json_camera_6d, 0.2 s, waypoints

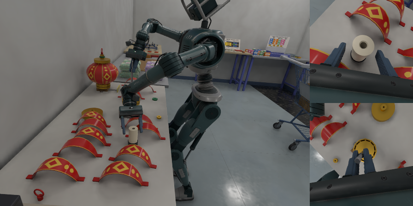R -136 -198 1101, -29 95 5, -85 -28 45, 11. L -104 132 859, 15 92 -37, -96 4 -28, 70. Base. Camera 1319, 8 -91 -41
{"right": {"position": [-0.136, -0.198, 1.101], "rotation": [-0.441, -0.089, -0.893, -0.848, -0.284, 0.447], "gripper": 0.011}, "left": {"position": [-0.104, 0.132, 0.859], "rotation": [0.238, -0.392, -0.889, -0.960, 0.044, -0.277], "gripper": 0.070}, "base": [0.000, 0.000, 0.000]}

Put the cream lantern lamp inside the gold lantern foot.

{"right": {"position": [-0.117, -0.175, 1.098], "rotation": [-0.445, -0.087, -0.891, -0.847, -0.283, 0.451], "gripper": 0.001}, "left": {"position": [-0.101, 0.147, 0.853], "rotation": [0.238, -0.392, -0.889, -0.961, 0.040, -0.275], "gripper": 0.035}, "base": [0.000, 0.000, 0.000]}
